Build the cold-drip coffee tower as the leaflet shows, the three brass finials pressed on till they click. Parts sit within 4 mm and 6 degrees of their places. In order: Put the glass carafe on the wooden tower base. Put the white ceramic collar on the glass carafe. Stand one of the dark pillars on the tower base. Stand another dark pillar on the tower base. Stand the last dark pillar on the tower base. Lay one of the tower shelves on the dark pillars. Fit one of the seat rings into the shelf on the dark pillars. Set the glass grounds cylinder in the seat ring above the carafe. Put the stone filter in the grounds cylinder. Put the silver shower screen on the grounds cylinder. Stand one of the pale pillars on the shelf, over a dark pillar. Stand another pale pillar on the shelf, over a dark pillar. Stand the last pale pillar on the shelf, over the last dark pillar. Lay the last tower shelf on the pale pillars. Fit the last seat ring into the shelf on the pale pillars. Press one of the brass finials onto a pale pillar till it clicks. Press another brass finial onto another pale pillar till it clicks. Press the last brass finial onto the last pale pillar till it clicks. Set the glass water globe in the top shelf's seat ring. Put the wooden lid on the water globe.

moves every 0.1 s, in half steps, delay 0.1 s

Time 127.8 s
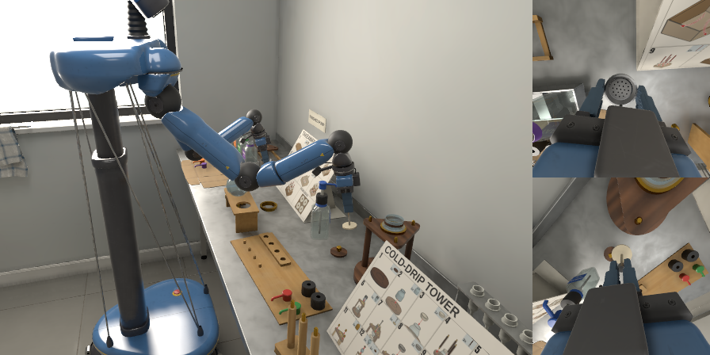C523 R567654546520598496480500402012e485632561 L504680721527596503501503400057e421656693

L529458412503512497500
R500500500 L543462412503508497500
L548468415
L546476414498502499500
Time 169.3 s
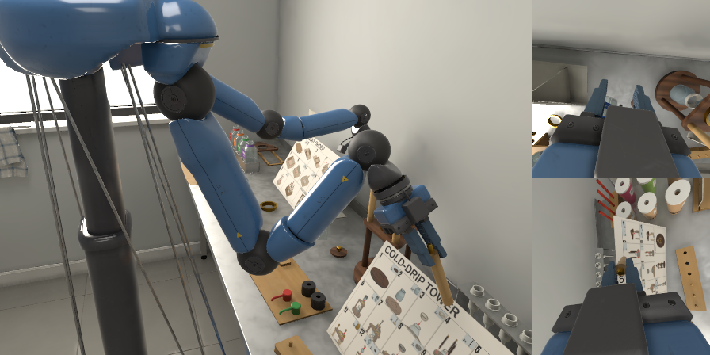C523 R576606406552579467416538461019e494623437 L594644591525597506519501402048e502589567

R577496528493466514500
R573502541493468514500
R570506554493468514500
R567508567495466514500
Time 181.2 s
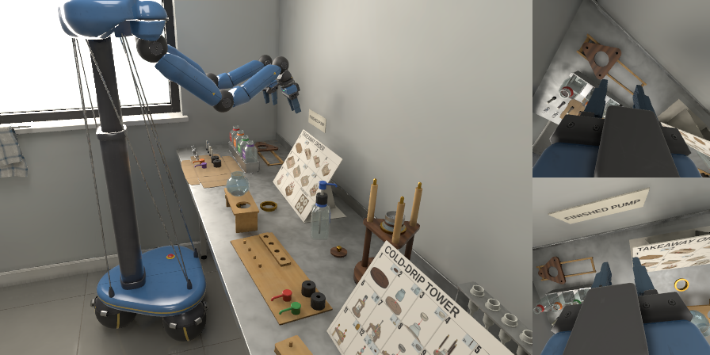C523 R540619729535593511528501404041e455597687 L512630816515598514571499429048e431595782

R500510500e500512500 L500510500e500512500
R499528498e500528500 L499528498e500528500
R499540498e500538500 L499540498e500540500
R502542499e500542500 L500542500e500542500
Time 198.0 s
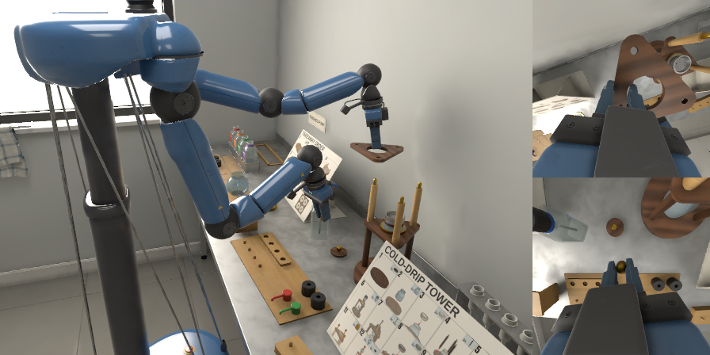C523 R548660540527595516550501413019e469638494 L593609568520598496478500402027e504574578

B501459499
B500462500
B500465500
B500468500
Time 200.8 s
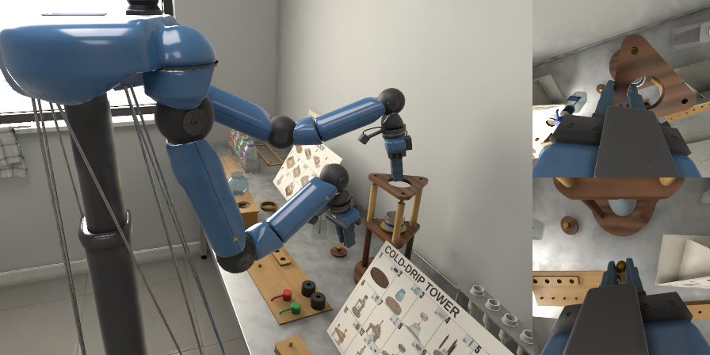C523 R559660505527595516550500413019e480638459 L598621530521598497482501402027e510588541

L500522500
L498512501
hold
hold
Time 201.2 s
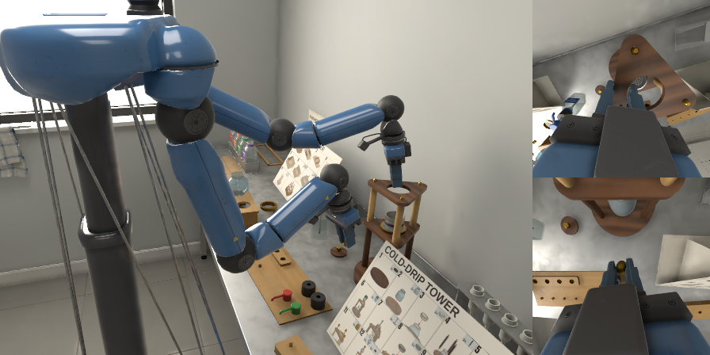C523 R559660505527595516550500413019e480638459 L598625530520598497482501402027e510589541

hold
L500500500500500500515
hold
hold
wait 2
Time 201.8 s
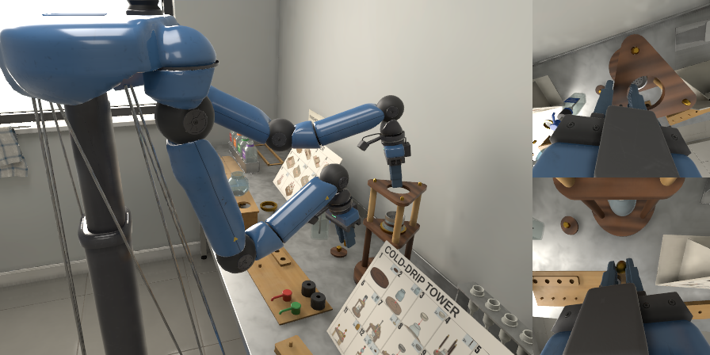C523 R559660505527595516550500413019e480638459 L598625530520598497482501402036e509589541

hold
L500496500
L499476504499498498500
L498458517499496498540
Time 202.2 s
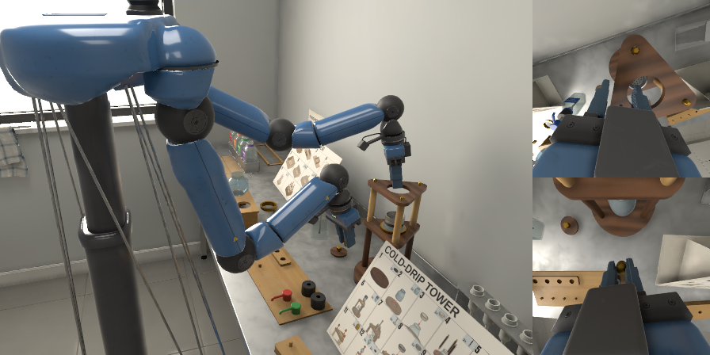C523 R559660505527595516550500413019e480638459 L598624531520598497482501402042e510589541

L493464551498490494540
L487480584499482488540
L479498601499478488540
L471508605499478488540
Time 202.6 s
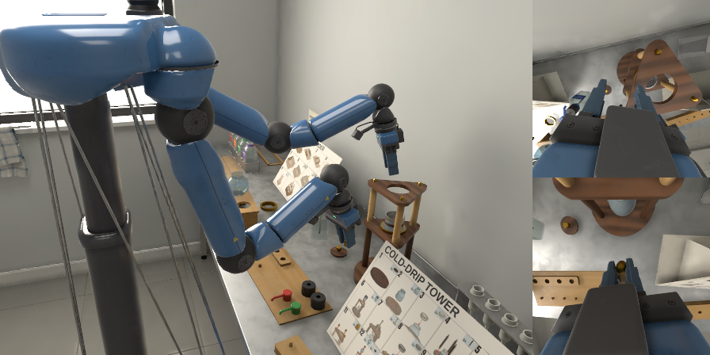C523 R559660505527595516550501413019e480638459 L596618544527596499492501400059e508593546

L466514600499478490528
L461518595500478492500
L456520592502478491500
L453522591502478493500
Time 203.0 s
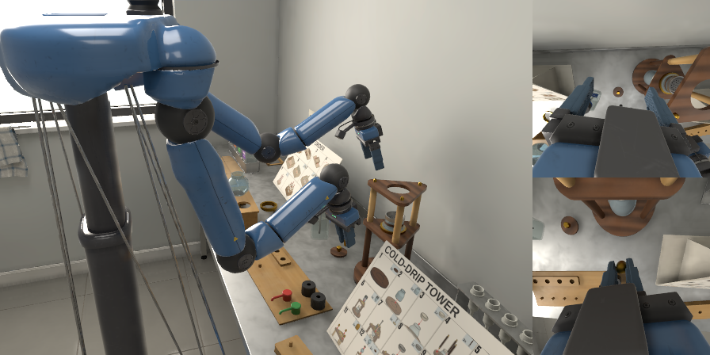C523 R559660505527595516550500413019e480638459 L588621566534594503509500400094e500605556

L449524590500478494500
L444526589500478494500
L442528585501478496500
L441528583499476498500
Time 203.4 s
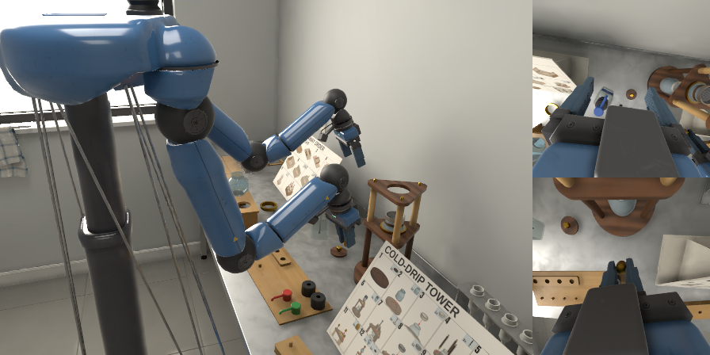C523 R559660505527595516550500413019e480638459 L577627586538592510526500403094e490615564

L438530580499476498500
L435532577501478498500
L433534575499476498500
L432536573500476500500
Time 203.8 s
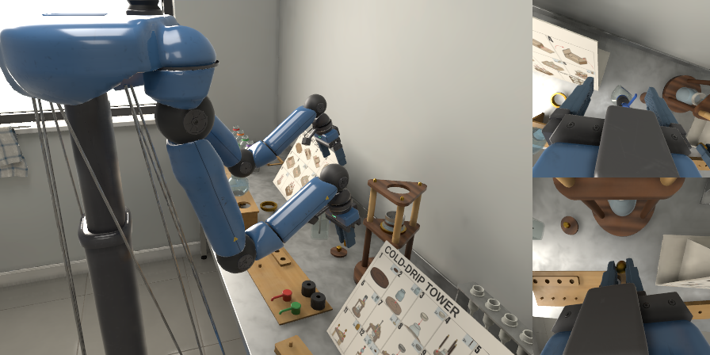C523 R559660505527595516550501413019e480638459 L563634604538591517543499410094e479623569

L429538570500476500500
L429542568498476501500
L428544564499476502500
L427548562499476504500
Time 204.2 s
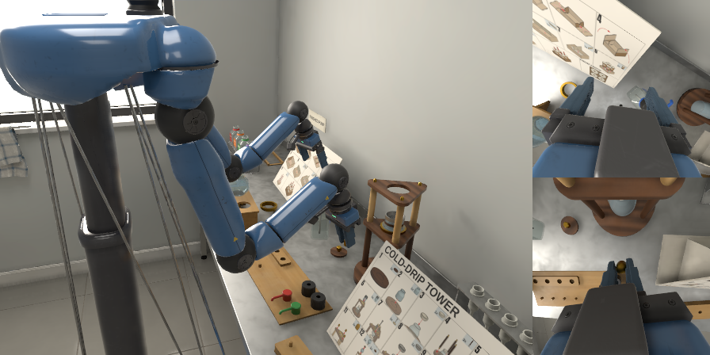C523 R559660505527595516550500413019e480638459 L547643620534591522559497419094e468629572

L428552558497476503500
L428556556497478503500
L429558552497478505500
L428564548496478507500
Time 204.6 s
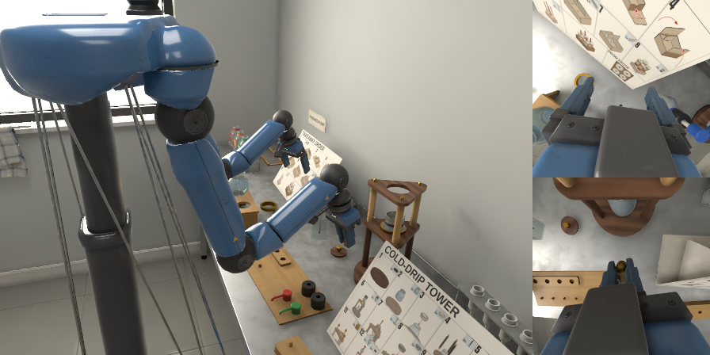C523 R559660505527595516550500413019e480638459 L531655633527593525572497431094e458633573

L431568545493478506500
L434572540493480506500
L436578533496482507500
L439582528496482507500
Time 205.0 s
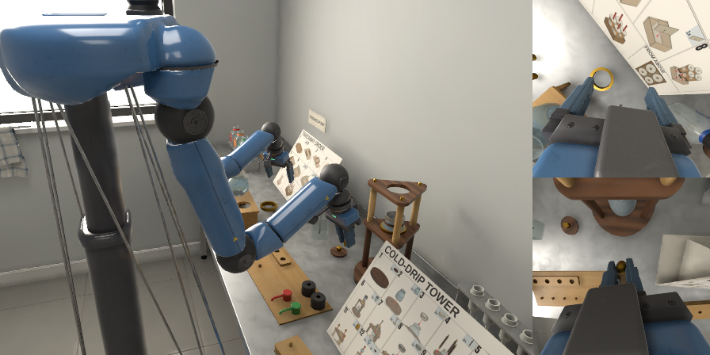C523 R559660505527595516550500413019e480638459 L516671642519595524583498444094e451635573

L445584520493484506500
L454584514495488505500
L469572508497494503500
L484552500499498502500
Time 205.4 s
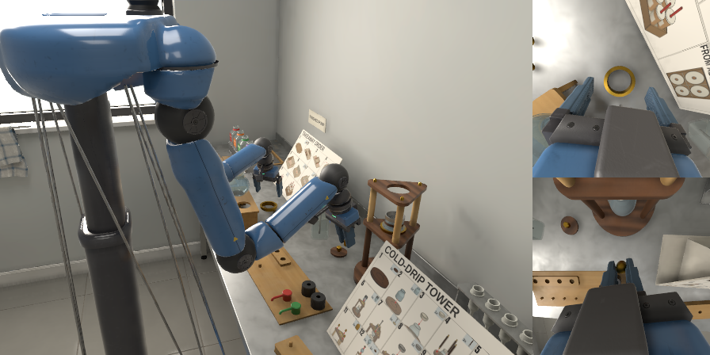C523 R559660505527595516550500413019e480638459 L505690646512597522588500453094e447636572

L493526498
hold
hold
hold
L500500500
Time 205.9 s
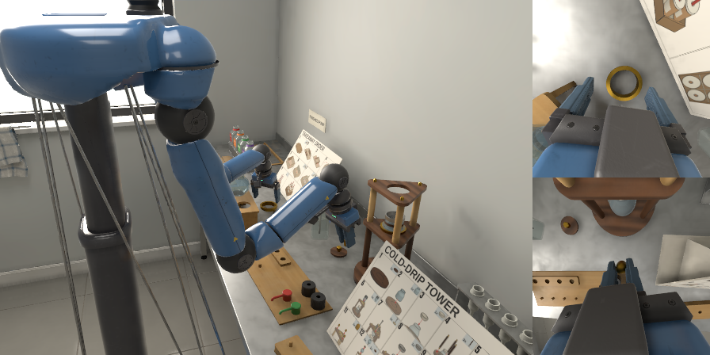C523 R559660505527595516550500413019e480638459 L503695646511597522588500453094e446637572

L504510501
L515528500
L515536500
L506534500
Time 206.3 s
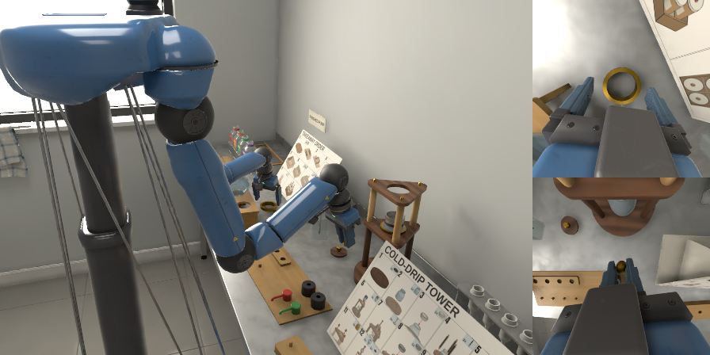C523 R559660505527595516550500413019e480638459 L505699646511597522588500453094e447636573

L502522499
L500508500
L500500500
hold
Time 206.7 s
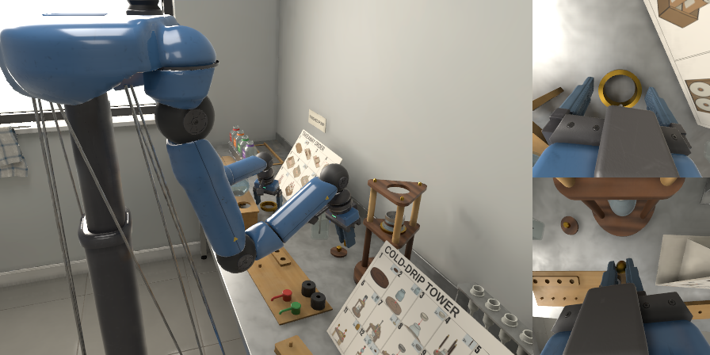C523 R559660505527595516550500413019e480638459 L506703647511597522588500453094e448636573

L500500500499500498460
L500500500500500500460
L498500501500500500460
L500500500500500500460
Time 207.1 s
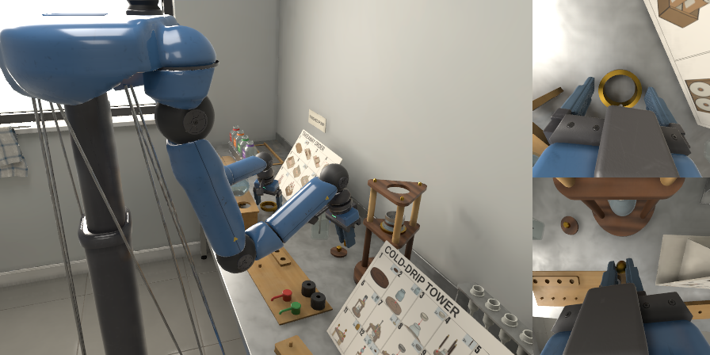C523 R559660505527595516550500413019e480638459 L506703647511597522588500453084e448636573

L500500500500500500460
L500500500500500500490
L500500500500500500490
L500500500500500500490
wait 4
L502474501
L507446504
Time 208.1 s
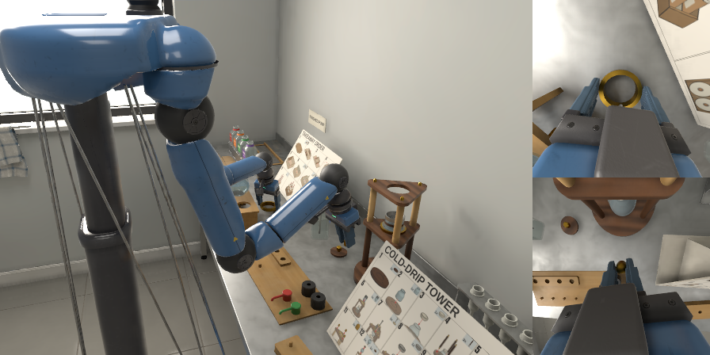C523 R559660505527595516550500413019e480638459 L506703647512597522588500453075e448636573

L516420504502502499500
L527404499501504498500
L536400489503508497500
L542402479503512497500
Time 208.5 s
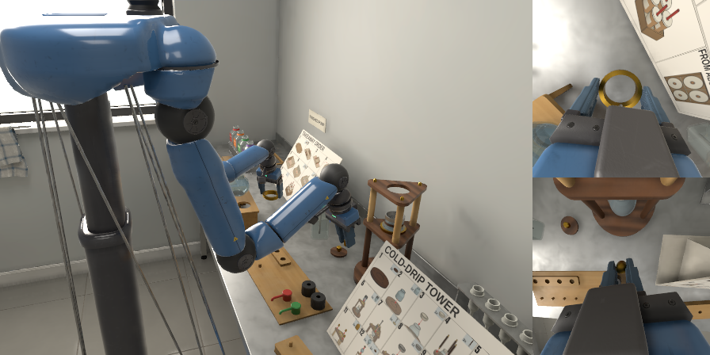C523 R559660505527595516550500413019e480638459 L509687647513597522588499452075e449635574

L548408471505514495500
L555412465505516495500
L559420456505518495500
L562424451505520495500
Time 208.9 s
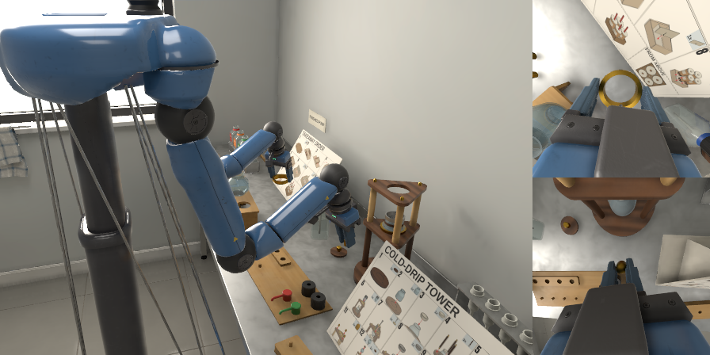C523 R559660505527595516550500413019e480638459 L520667641519595524582499443075e453634574

L565430446505522495500
L567436441503524495500
L569440439503524495500
L568444437503524495500
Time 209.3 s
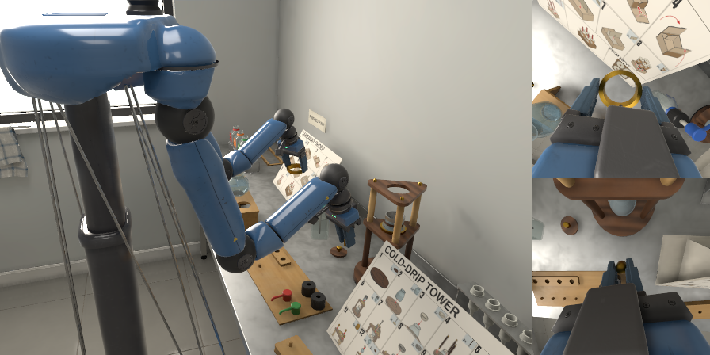C523 R559660505527595516550500413019e480638459 L534651629526594524571498430075e461632573

L569448432501524496500
L569450431501526498500
L568454427501526498500
L569458424501524498500
